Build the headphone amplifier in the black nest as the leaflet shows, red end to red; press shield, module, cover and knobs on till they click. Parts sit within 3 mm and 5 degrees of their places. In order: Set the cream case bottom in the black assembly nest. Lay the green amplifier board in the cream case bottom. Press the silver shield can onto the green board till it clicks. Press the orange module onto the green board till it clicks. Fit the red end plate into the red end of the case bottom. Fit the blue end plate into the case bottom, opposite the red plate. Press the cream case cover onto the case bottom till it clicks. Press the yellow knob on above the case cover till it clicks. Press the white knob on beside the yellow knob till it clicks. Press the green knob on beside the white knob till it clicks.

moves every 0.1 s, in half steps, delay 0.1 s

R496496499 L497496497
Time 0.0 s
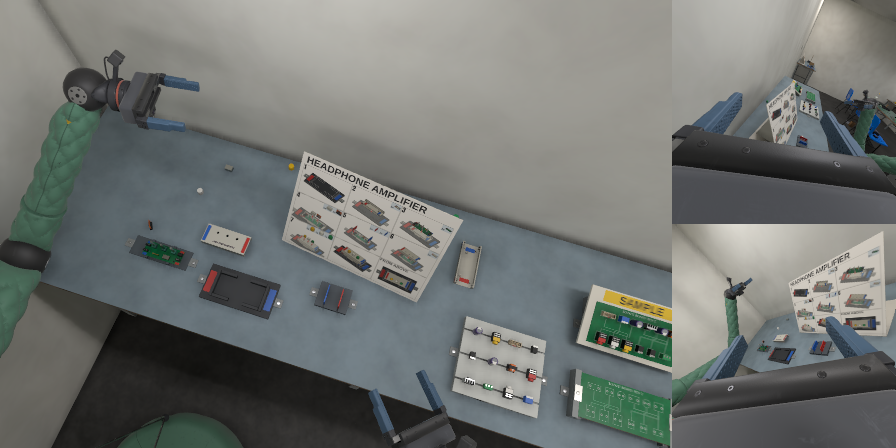C567 R537727267463507593586541531110e522834169 L431701406599507488489486402110e311783347

R496494499 L496494499
R499486497e501490503 L496486499e508490501
R499476497e499480502 L496478499e508480501
R497468497e499470502 L497466497e506470500
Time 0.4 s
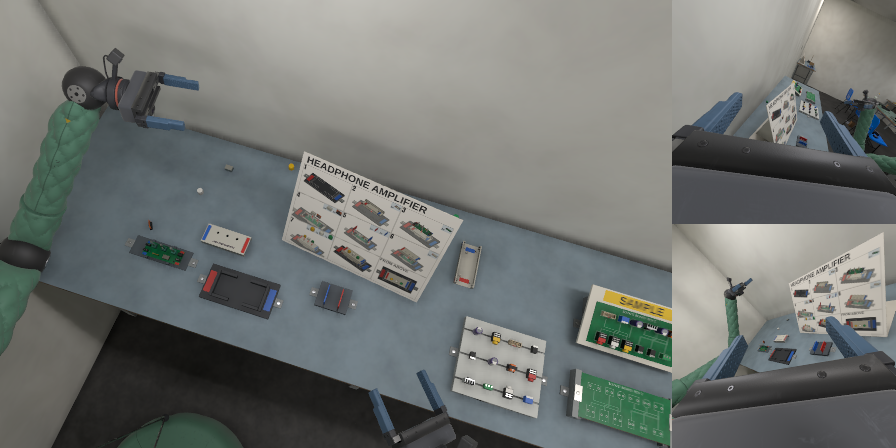C567 R538726267463507593586541531110e522833169 L431700406599507488489486402110e311782347

R496460499e502462501 L497460497e506464500
R496452499e506456502 L497452497e508456501
R498446499e509450503 L498446499e509452503
R499446497e508452503 L498446499e509452503
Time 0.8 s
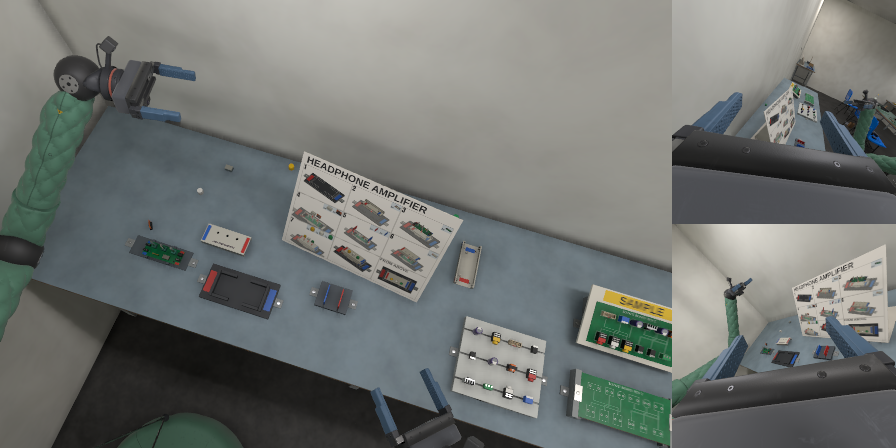C567 R537717267463507593586541531110e522825169 L431691406599507488489486402110e311774347

R497454497e503456503 L497454497e508458501
R496456499e501460503 L497456497e506460500
R496458499e499460502 L496458499e506460500
R496456499e499460502 L496458499e508460501
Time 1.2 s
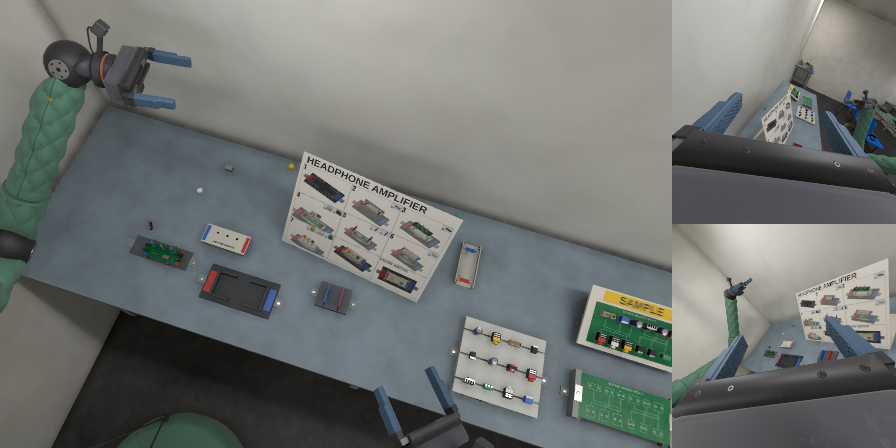C567 R537707267463507593586541531110e523815169 L431681406599507488489486402110e311764348

R497454497e501456503 L496454499e508458501
R499456497e501458503 L497456497e508458501
R499456497e502458501 L497454497e508458501
R496456499e501460503 L496458499e508460501
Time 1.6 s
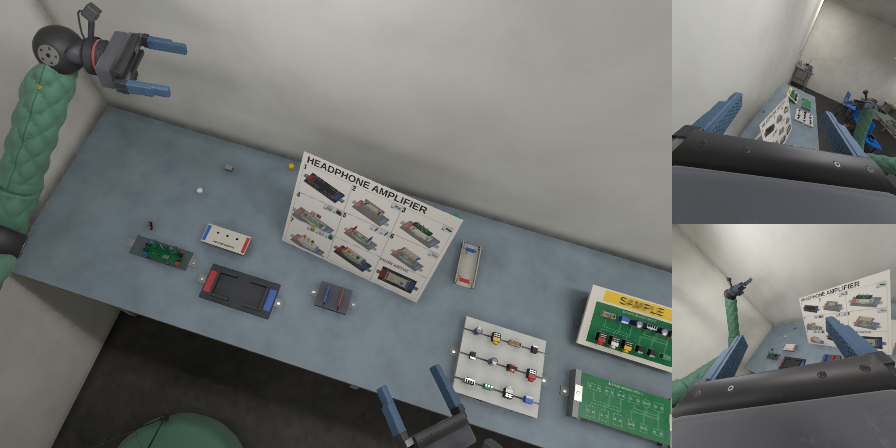C567 R538698267463507593586541531110e523807169 L431673406599507488489486402110e311755347

R496454499e503458503 L496454499e508458501
R496456499e501458503 L496456499e508458501
R497458497e502458501 L497456497e508460501
R497458497e501460503 L497458497e508462501
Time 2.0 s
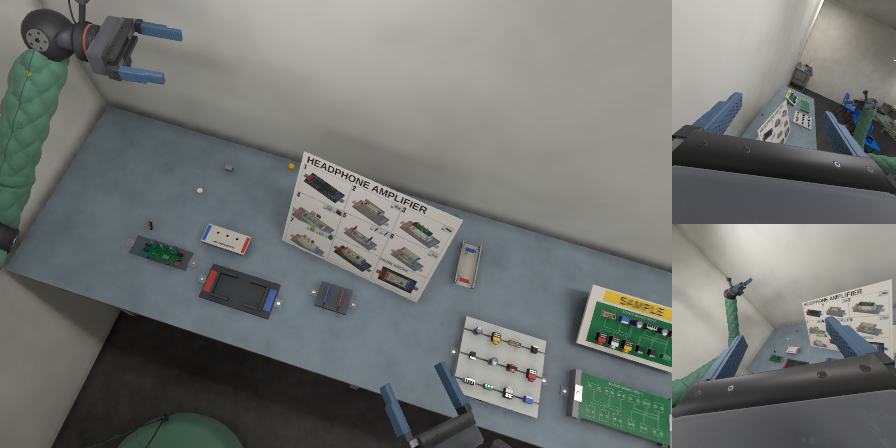C567 R537690267463507593586541531110e523798169 L431664406599507488489486402110e311747348

R497458497e501460503 L497458497e508462501
R496456499e501458503 L496458499e508460501
R496456499e499458502 L496458499e508460501
R496454499e501456503 L496456499e508458501
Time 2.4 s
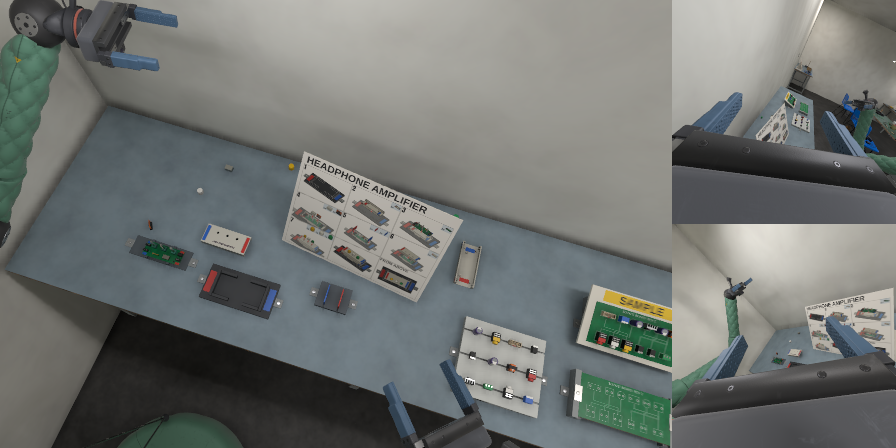C567 R537681267463507593586541531110e523789169 L431655406599507488489486402110e311738348

R497454497e503456503 L496454499e508456501
R499456497e501458503 L497454497e508458501
R499460497e499460502 L497460497e509462499
R496462499e496462501 L496462499e509464499
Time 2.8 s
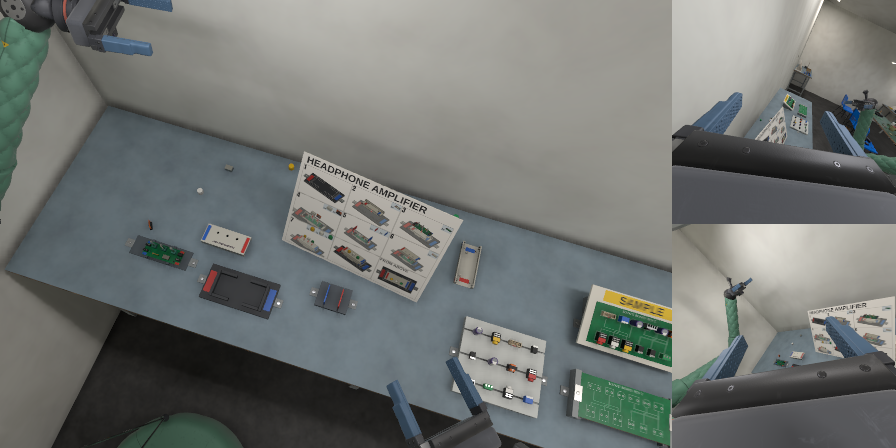C567 R538672267463507593586541531110e523780169 L431646406599507488489486402110e311729347

R496470499e493468502 L496470499e507468498
R496480499e495480502 L497480497e507480498
hold
L496496499
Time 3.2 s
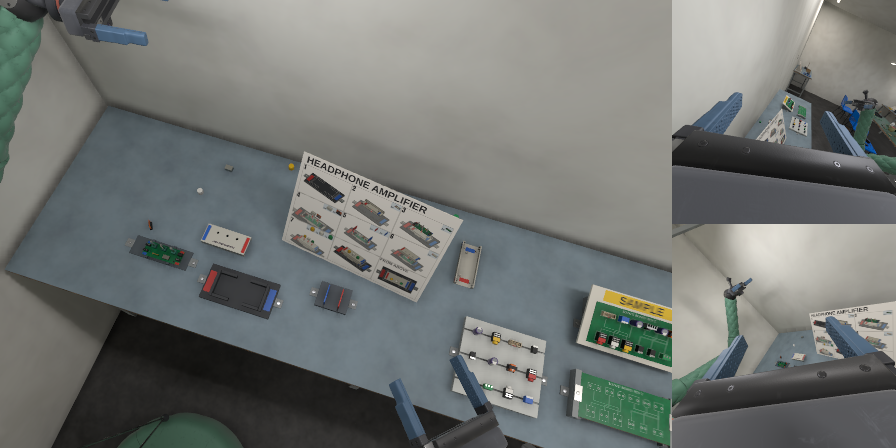C567 R537668267463507593586541531110e521774169 L431641405599507488489486402110e311723347

hold
hold
hold
hold
hold
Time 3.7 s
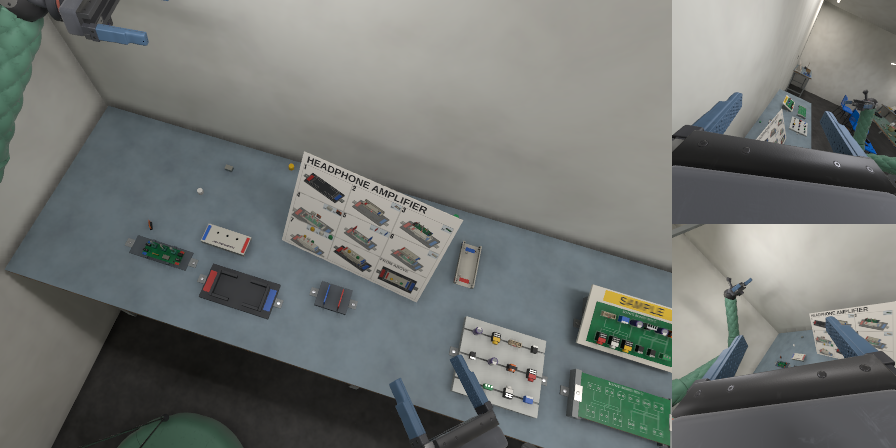C567 R537668267463507593586541531110e521774169 L431642406599507488489486402110e311723347

R500498500498502499500
R506500502494504500500
R509502503489506500500
R513506505487508502500e524474473
R517508506485510501500e526468467
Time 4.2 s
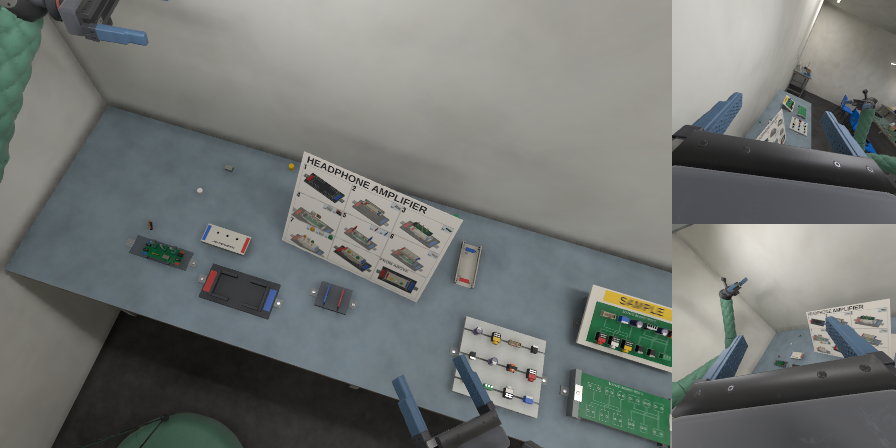C567 R539668268466511593587542527110e523772167 L431642406599507488489486402110e311723347

R520508509483512500500e531462466
R522510510479514499500e533456465
R526512511477516500500e539448461
R530514512477518500500e542440458
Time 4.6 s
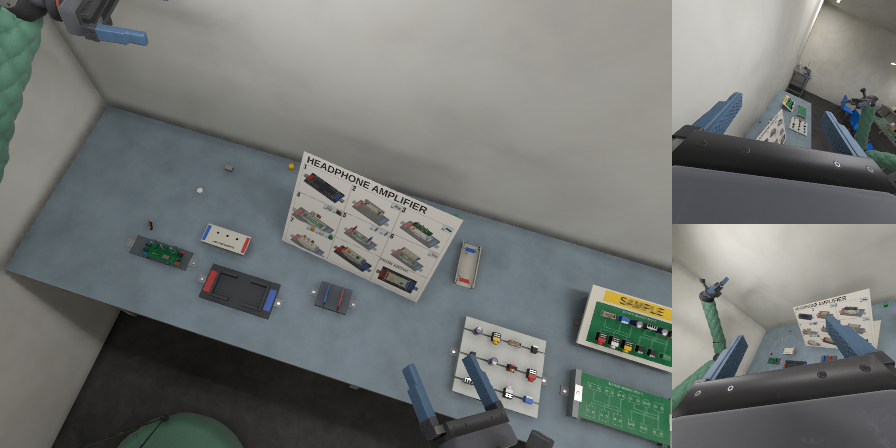C567 R544671271474523594588546514110e529765159 L431641406599507488489486402110e311723347

R533514514475520500500e544436458
R535512514475520498500e545428461
R537512515473522497500e547420461
R537514515473524497500e549416464
